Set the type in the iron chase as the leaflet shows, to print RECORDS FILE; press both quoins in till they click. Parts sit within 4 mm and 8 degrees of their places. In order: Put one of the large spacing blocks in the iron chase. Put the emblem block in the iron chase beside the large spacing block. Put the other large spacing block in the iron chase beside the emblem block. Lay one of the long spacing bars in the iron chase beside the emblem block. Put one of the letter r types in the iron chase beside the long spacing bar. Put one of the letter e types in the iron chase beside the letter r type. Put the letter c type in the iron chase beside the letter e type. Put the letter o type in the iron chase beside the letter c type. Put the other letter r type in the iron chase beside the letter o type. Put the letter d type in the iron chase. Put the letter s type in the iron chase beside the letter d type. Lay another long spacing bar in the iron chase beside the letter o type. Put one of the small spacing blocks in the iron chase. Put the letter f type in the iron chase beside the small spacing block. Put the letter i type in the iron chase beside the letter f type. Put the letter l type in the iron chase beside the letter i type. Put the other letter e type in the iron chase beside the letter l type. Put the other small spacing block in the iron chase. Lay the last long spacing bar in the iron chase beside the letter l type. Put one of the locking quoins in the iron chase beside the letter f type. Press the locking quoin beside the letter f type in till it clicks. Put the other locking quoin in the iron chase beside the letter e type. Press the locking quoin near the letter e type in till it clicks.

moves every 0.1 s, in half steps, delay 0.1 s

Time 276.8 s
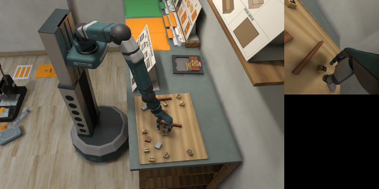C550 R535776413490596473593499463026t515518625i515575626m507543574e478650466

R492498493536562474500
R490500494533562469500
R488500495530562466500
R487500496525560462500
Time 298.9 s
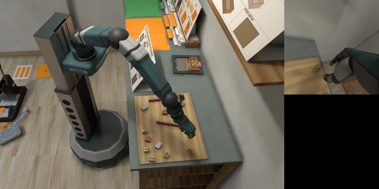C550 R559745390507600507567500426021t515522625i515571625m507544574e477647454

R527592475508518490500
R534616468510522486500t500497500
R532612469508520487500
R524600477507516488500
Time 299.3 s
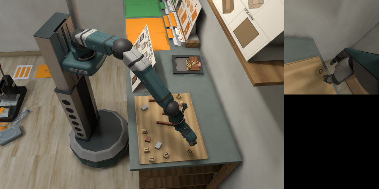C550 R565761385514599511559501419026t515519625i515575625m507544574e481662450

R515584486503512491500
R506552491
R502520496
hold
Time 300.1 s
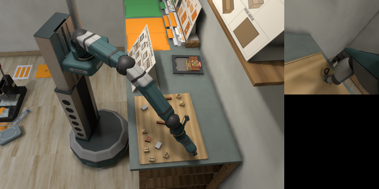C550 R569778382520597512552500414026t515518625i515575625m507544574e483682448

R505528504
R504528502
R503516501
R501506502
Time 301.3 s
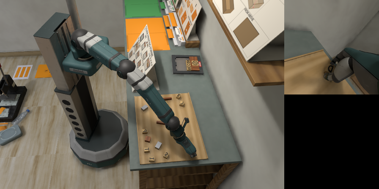C550 R570785383521597513552500415016t515526625i515570625m507544574e483689448

Rt500502499i500499499
Rt500505498i500495499m500500498
Rm500500497
Rm500500497
Ri501495499m500500497
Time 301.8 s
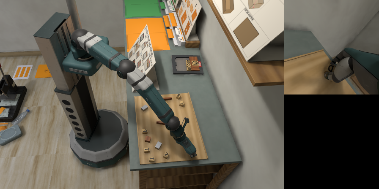C550 R570785383521597513552500415014t515528624i515569625m507544572e483689448

Rm500500497
Rm500500497
hold
Rm500500498
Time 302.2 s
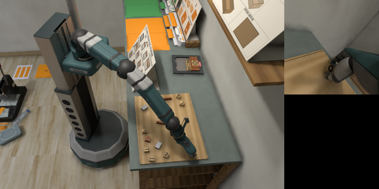C550 R570785383521597513552500415014t515528624i516569625m507544568e483689448

R498502501498498501500
R501502504492484510500
R504500509486470519500
R503500512484462523500
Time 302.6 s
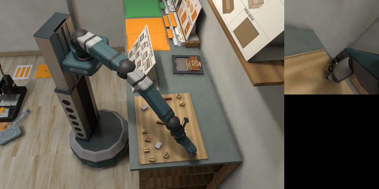C550 R570785383515598510559499419014t515528624i516569625m507544567e483690449

R500500512483462521500
R500500507489476512500
R499496503
R500482500
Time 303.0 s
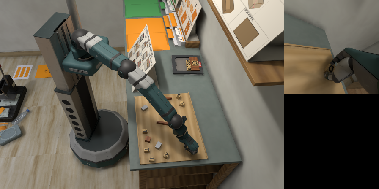C550 R569785385502600502575500433014t515528624i516569625m507544567e484691450

R500468500502502499500
R497458499508518490500
R492452495515532483500
R471438481511528488500
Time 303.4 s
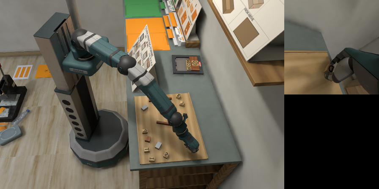C550 R569778385507600506568499427014t515528624i516569625m507544567e484683449

R449424469505516497500
R438416464503512501500
R435418463501510502500
R437418462501510502500
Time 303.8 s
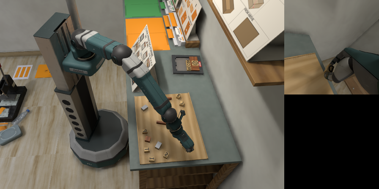C550 R559761378512599508558500419014t515528624i516569625m507544567e480665447

R441424465500510500500
R461452477
R486484493
R498500497501500502500
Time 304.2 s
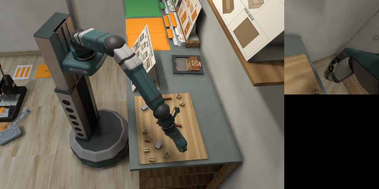C550 R549749373513599507553499415014t515528624i516569625m507544567e473652447

hold
R499496498
R500474500
R501456502
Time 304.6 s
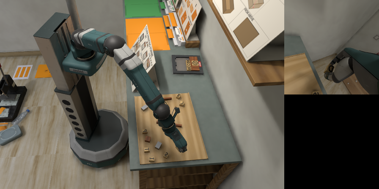C550 R549748373512599508553500415014t515528624i516569625m507544567e472652446

R500468500
R500488500
Rt501504499
hold
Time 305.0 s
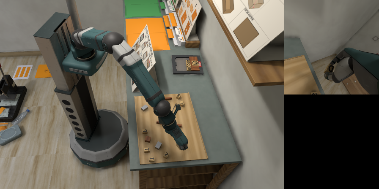C550 R549743373512599507553500415014t515528624i516569625m507544567e471648448

hold
B494500505
B483500515
B471499528
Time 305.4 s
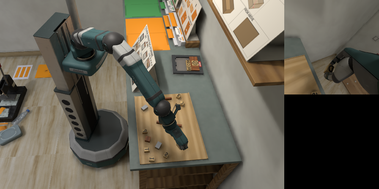C550 R549743374512599508554500416014t515527624i516569625m507544567e471648448

R495494503 B460498540
B451498547
R499500503 B444497552
B438496557
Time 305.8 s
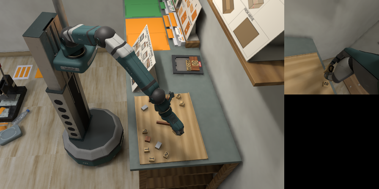C550 R545743395511599509563500422014t515527624i516569625m507544567e461648458

B434496560
B434496558
B436496558
B440496553
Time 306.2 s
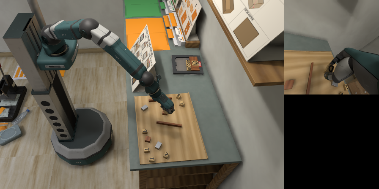C550 R535743428509599511576500435014t515527624i516569625m507544567e442648474

B446497547
B454498539
B464498531
R504502499 B475499522
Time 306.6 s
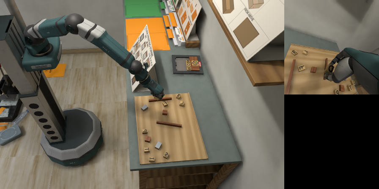C550 R523742450508599512584500446014t515527624i516569625m507544567e423648485

R504502499 B487499510
R504502496 B499499504
B512499508
R502502502 B524500517
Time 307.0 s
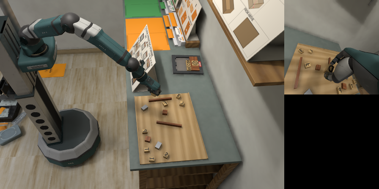C550 R521742455508599512586500449014t515527624i516569625m507544567e418648487

B534500528
R502502504 B544501536
R502500502 B552501542
B559502546
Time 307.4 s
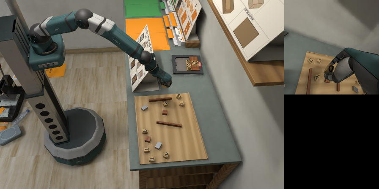C550 R540742475507599513590500456014t515527624i516569625m507544567e432648496

B564503549
B566503551
B566503550
B565503549
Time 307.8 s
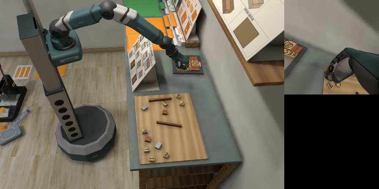C550 R570743512504599514595500469014t515527624i516569625m507544567e459648517

B562503547
B556503542
B549502536
B540502528
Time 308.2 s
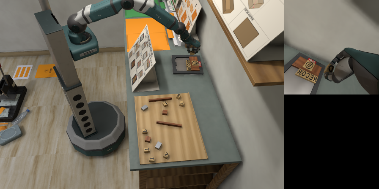C550 R593743551502599514598500482014t515527624i516569625m507544567e483648542

B529501521
R499498498 B518501512
R497498495
hold
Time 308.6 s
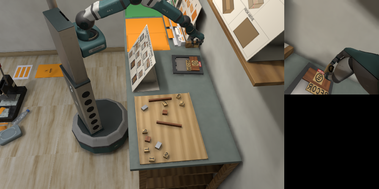C550 R601743568502599514599500488014t515527624i516569625m507544567e493648555

hold
hold
hold
hold
